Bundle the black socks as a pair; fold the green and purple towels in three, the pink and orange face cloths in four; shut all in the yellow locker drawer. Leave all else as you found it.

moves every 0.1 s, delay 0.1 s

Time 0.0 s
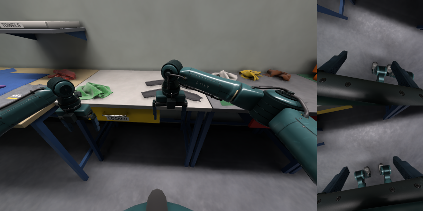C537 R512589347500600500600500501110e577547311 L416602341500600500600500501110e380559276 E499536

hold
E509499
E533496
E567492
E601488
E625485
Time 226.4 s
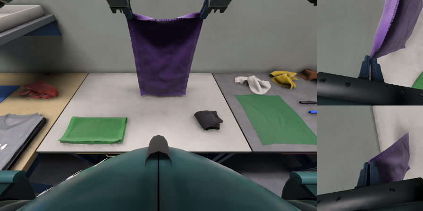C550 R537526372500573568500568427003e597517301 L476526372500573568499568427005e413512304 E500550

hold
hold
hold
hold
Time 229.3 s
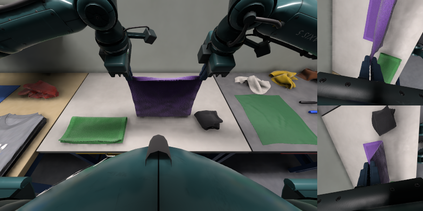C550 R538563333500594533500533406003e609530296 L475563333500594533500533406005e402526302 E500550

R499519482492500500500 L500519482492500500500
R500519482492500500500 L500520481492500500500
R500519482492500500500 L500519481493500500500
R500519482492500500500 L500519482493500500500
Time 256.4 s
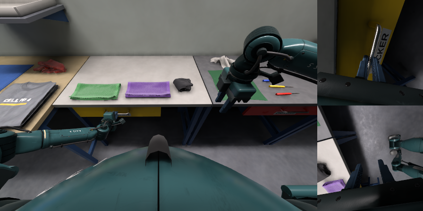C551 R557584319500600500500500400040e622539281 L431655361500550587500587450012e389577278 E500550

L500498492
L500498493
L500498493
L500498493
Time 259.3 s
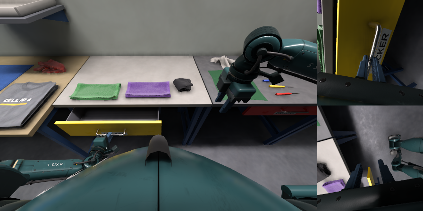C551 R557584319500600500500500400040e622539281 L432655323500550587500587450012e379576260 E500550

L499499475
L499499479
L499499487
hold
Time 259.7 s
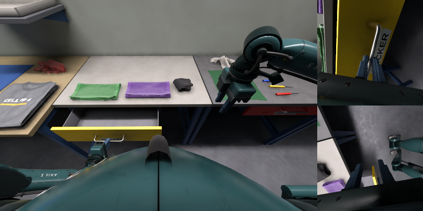C550 R557584319500600500500500400040e622539281 L432655315500550587500587450012e378576257 E500550

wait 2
L499499498
L499499496
L499499494
L499499493
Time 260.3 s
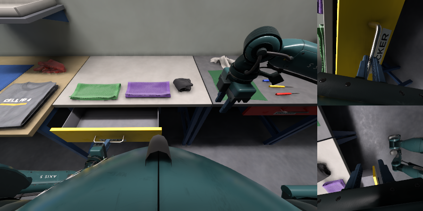C551 R557584319500600500500500400040e622539281 L432655314500550587500587450012e378576256 E500550

L499499493
L499499492
L499499492
L499499493
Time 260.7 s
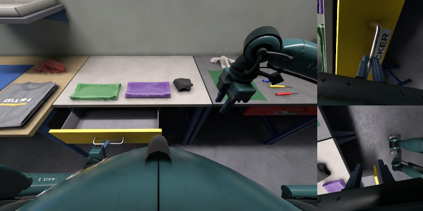C551 R557584319500600500500500400040e622539281 L432655311500550587500587450012e378576255 E500550

L499499493
L499500493
L499500492
L499500492
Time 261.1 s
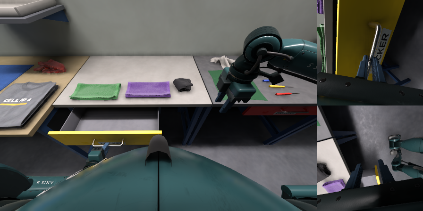C551 R557584319500600500500500400040e622539281 L432655309500550587500587450012e377576254 E500550

L499500492
L499500493
L499500493
L499500493
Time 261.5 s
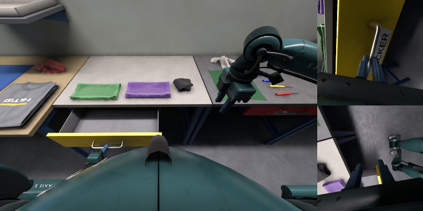C551 R557584319500600500500500400040e622539281 L432655306500550587500587450012e377576253 E500550

L499500492
L499500492
L499500492
L499500493
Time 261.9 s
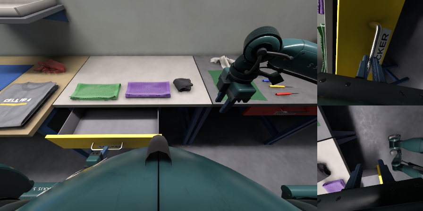C551 R557584319500600500500500400040e622539281 L432655304500550587500587450012e377576252 E500550

L499500493
L499500493
L499500492
L499500492
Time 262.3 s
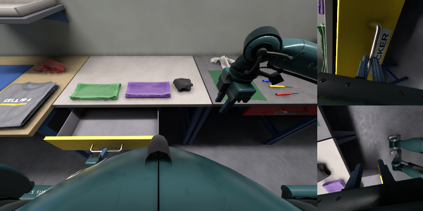C551 R557584319500600500500500400040e622539281 L432655301500550587500587450012e377576251 E500550

L499500492
L499500493
L499500493
L499500492
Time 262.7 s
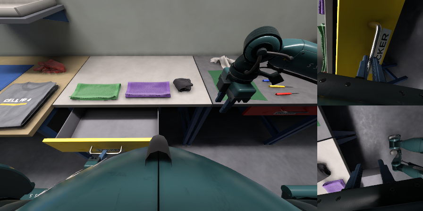C551 R557584319500600500500500400040e622539281 L432655299500550587500587450012e377576250 E500550

L499500492
L499500492e500500501
L499500492
L499500493
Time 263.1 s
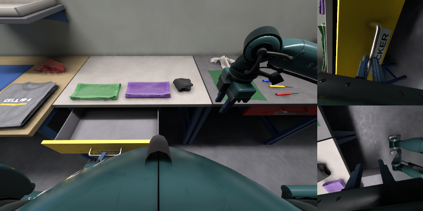C550 R557584319500600500500500400040e622539281 L432655296500550587500587450012e377576250 E500550

L499500493
L499500493
L499500492
L499500492
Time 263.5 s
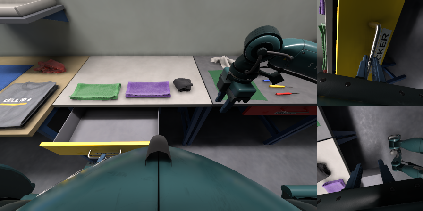C551 R557583319500600500500500400040e622538281 L432655294500550587500587450012e377576250 E500550

L499500492
L499500492
L499500492
L499500492
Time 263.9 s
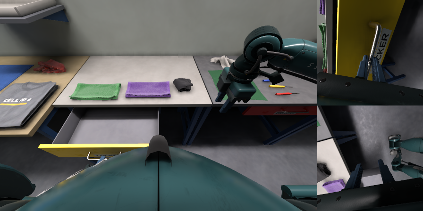C551 R557583319500600500500500400040e622538281 L432655291500550587500587450012e377576249 E500550

L499500493
L499500493
L499500492
L499500492
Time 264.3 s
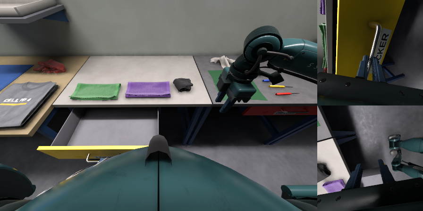C551 R557583319500600500500500400040e622538281 L432655289500550587500587450012e377576248 E500550

L499500492
L499500492
L499500492
L499501492
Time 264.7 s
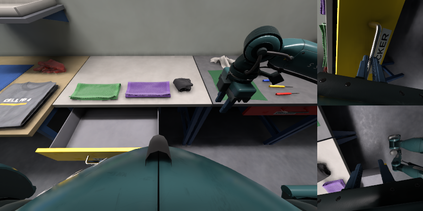C551 R557583319500600500500500400040e622538281 L432655286500550587500587450012e377577247 E500550

L499501492
L499501492
L499501492
L499501493
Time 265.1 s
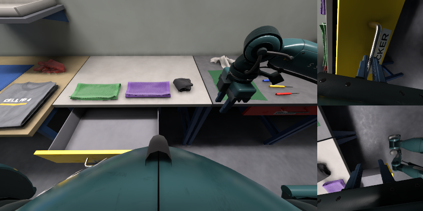C550 R557583319500600500500500400040e622538281 L432655284500550587500587450012e377577246 E500550

hold
L499501497
hold
hold
L499501498500500501528
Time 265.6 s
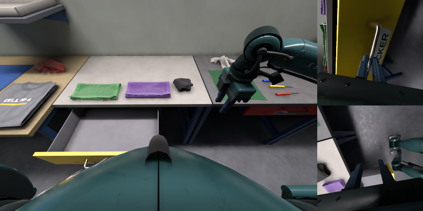C550 R557583319500600500500500400040e622539281 L432655282500550587500587450012e377577246 E500550

hold
L500500499500500500500
L500500500
hold
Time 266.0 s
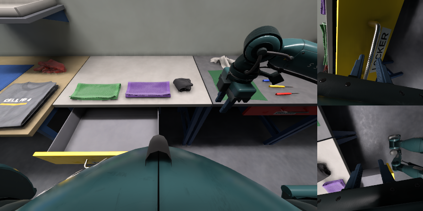C550 R557583319500600500500500400040e622539281 L432655282500550587500587450034e377577246 E500550

hold
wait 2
L500497489
L500492478
L498489476
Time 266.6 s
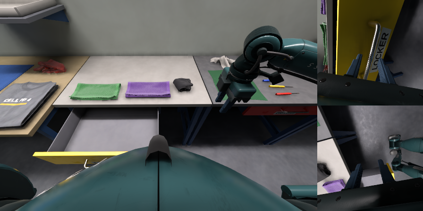C550 R557583319500600500500500400040e622538281 L431654281500549587500587451040e377577245 E500550

L496486483499500500500
L491483491497500500500
L486480497495500500500
L480477502494500500500
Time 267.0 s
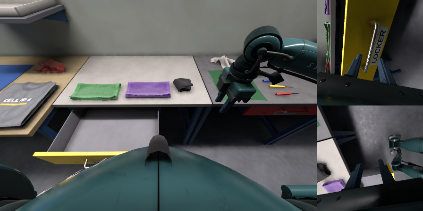C550 R557583319500600500500500400040e622539281 L430648273500551586500586449040e374572242 E500550

L475474505493500500500
L473472508492500500500
L475473510492500500500
L480476513490500500500
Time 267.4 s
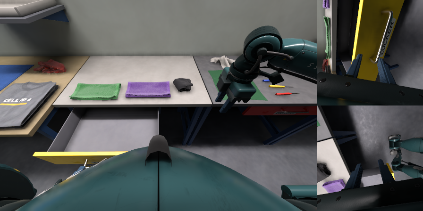C550 R557583319500600500500500400040e622539281 L420638275500560580500580440040e367553239 E500550

L486482516488500500500
L489485524486500500500
L491488530485500500500
L492489534486500500500
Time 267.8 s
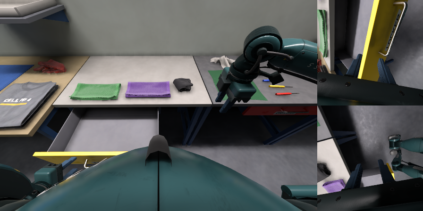C550 R557583319500600500500500400040e622539281 L413630282499573569500569427040e366533234 E500550

L493491533487500500500
L493492533488500500500
L494492532488500500500
L494491531487499500500
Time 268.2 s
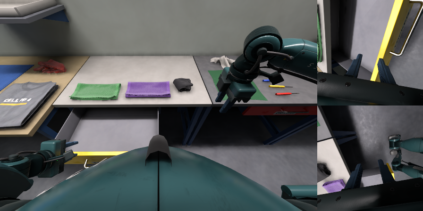C550 R557583319500600500500500400040e622538281 L410626296499584554500554416040e366528233 E500550

L495489530486499500500
L496485529485500499500
L498480526485500499500
L500474521486500499500
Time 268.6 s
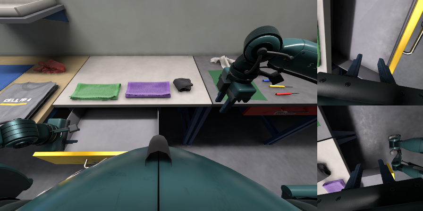C550 R557583319500600500500500400040e622538281 L408621309499593537501537407040e366534238 E500550

L503469517488500500500
L505464514489500500500
L507460513489500500500
L510454512489500500500e506520531
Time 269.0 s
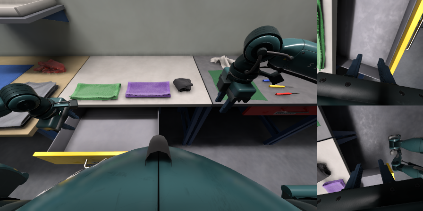C550 R557583319500600500500500400040e622538281 L409608317500598520501520402040e366543245 E500550

L512451510489500500500
L513448507489500500500
L512454503490500500500e513505538
L507474501
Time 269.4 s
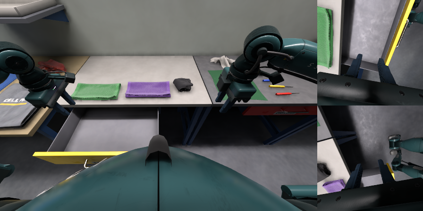C550 R557583319500600500500500400040e622538281 L413588322501600505500505400040e370550260 E500550

hold
L499501499
hold
hold
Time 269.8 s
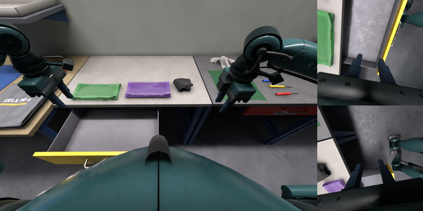C550 R557583319500600500500500400040e622539281 L415581322500600500500500400040e372550265 E500550

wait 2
B500501500
B500503500
B500504500
B500505500
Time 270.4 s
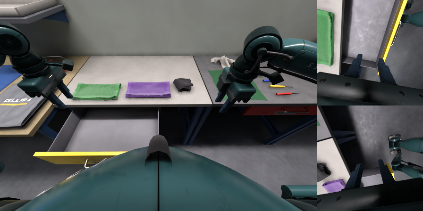C550 R557584319500600500500500400040e622539281 L415581322500600500500500400040e372550265 E500550

B500505500
B500506500
B500508500
B500509500
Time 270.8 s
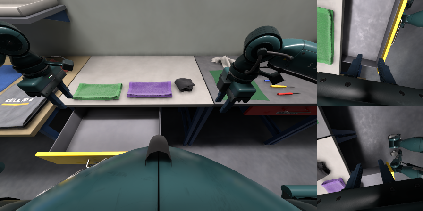C550 R557584319500600500500500400040e622539281 L415581322500600500500500400040e372550265 E500550

B500510500
B500511500
B500512500
B500513500
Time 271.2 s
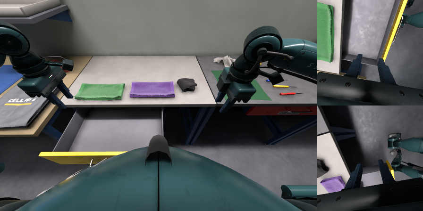C550 R557584319500600500500500400040e623539281 L415581322500600500500500400040e372550265 E500550

B500514500
B500515500
B500516500
B500517500
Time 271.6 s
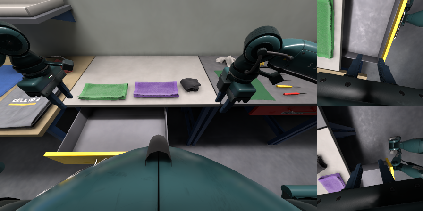C550 R557583319500600500500500400040e623539281 L415581322500600500500500400040e373550265 E500550

B500518500
B500519500
B500520500
B500521500
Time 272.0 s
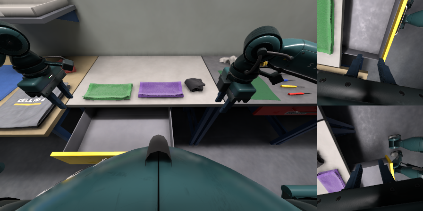C550 R557584319500600500500500400040e623539281 L415581322500600500500500400040e373550265 E500550

B501522500
B501523499
B500524499
B499525500
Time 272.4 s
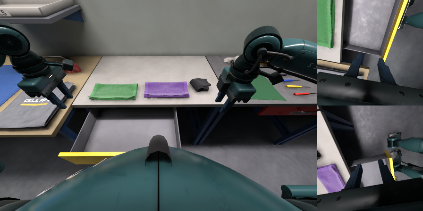C551 R557584319500600500500500400040e623539281 L415581322500600500500500400040e373550265 E500550

B500525500
B500526500
L500500501 B500527500
B500529500
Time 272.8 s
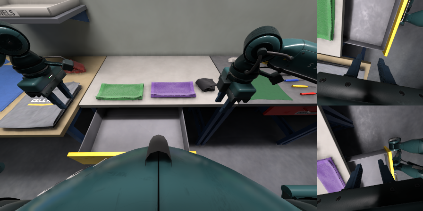C551 R557584319500600500500500400040e623538281 L415581322500600500500500400040e373550265 E500550

B500529500
B500530500
B500530500
B500531500
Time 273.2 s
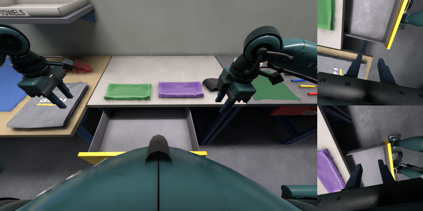C550 R557584319500600500500500400040e624539281 L415581322500600500500500400040e373550265 E500550

B500532500
B500533500
B500534500
B500534500
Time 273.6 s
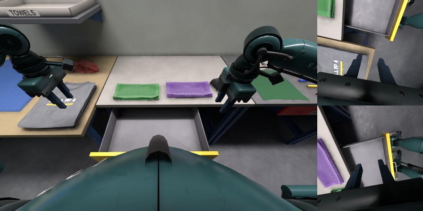C550 R557584319500600500500500400040e624539281 L415581322500600500500500400040e374550265 E500550

B500535499
B500535499
B500536500
B500537500
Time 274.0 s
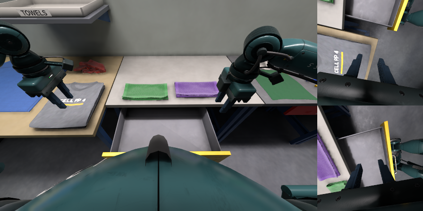C550 R557584319500600500500500400040e624539281 L415581322500600500500500400040e374550265 E500550

B500537500
B500538500
B500539500
B500539500
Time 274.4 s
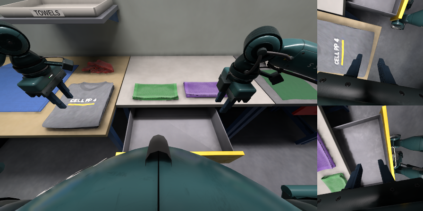C550 R557584319500600500500500400040e624539281 L415581322500600500500500400040e374550265 E500550

B500539500
B500539500
B500540499
B500540500
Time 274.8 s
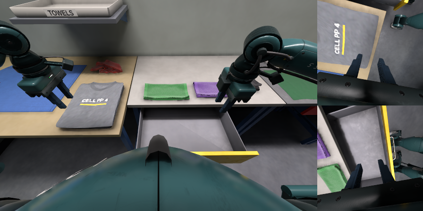C550 R557584319500600500500500400040e624539281 L415581322500600500500500400040e374550265 E500550

B500541500
B500541500
B500542499
B500543500
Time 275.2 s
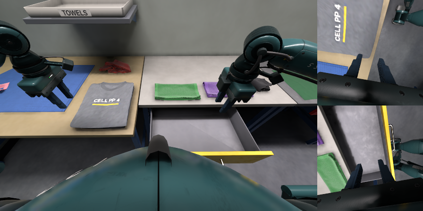C550 R557584319500600500500500400040e624539281 L415581322500600500500500400040e374550265 E500550

B500542500
B500543500
B500542500
B500543500
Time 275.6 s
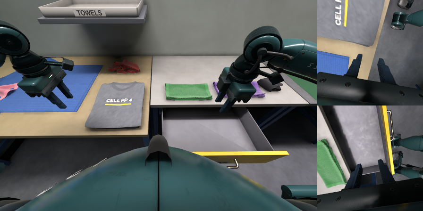C550 R557584319500600500500500400040e624539281 L415581322500600500500500400040e374550265 E500550

B500543500
B500544499
B500544500
B500543500
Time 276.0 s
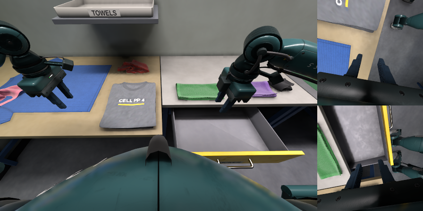C550 R557583319500600500500500400040e624539281 L415581322500600500500500400040e374550265 E500550

B500544500
B500544499
B500544500
B500543500
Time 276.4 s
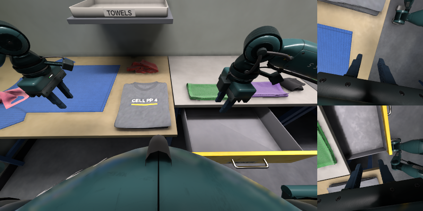C550 R557583319500600500500500400040e625539281 L415581322500600500500500400040e374550265 E500550

B500544500
B500544500
B500544500
B500544500
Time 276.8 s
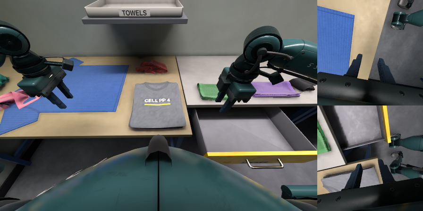C550 R557584319500600500500500400040e624539281 L415581322500600500500500400040e374550265 E500550

B500544499
B500543499
B500543500
B500542500
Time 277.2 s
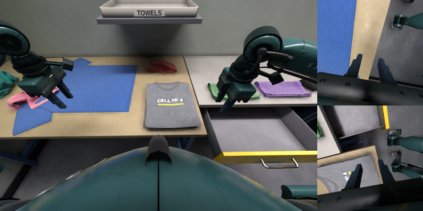C550 R557584319500600500500500400040e624539281 L415581322500600500500500400040e374550265 E500550

B500542500
B500542500
B500542500
B500541500
